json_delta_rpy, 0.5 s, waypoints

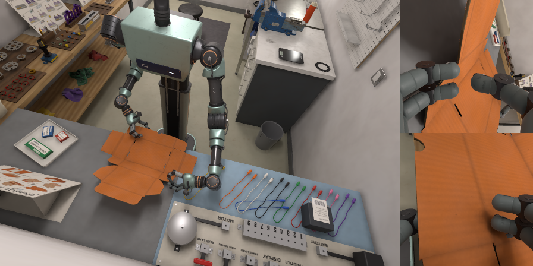R 284 -57 873, 41 73 -54, 89 -20 41, 48, tips 0 -33 129, 12 32 131, -12 32 131. L 527 187 933, 11 -94 -31, -38 -33 86, 11, tips 0 13 130, 12 -14 131, -12 -15 131. Base. Camera 863 343 1914, -56 -7 -83, -27 96 10

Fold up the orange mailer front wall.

{"right": {"position": {"x": -0.6, "y": -0.3, "z": 0.2}, "thumb": {"thumb_x": 0.0, "thumb_y": -0.6, "thumb_z": 0.6}, "index": {"index_x": 0.0, "index_y": 0.1, "index_z": 0.3}, "middle": {"middle_x": 0.0, "middle_y": 0.1, "middle_z": 0.3}}, "left": {"position": {"x": -93.4, "y": -26.1, "z": -6.2}, "rotation": {"roll": 15.6, "pitch": 20.1, "yaw": 6.5}, "grip": 0.00, "thumb": {"thumb_x": 0.0, "thumb_y": -5.4, "thumb_z": 0.2}, "index": {"index_x": 0.0, "index_y": 9.3, "index_z": 0.1}, "middle": {"middle_x": 0.0, "middle_y": 9.2, "middle_z": 0.1}}, "base": {"forward": 0.0, "left": -0.2, "turn_left": 0.0}}
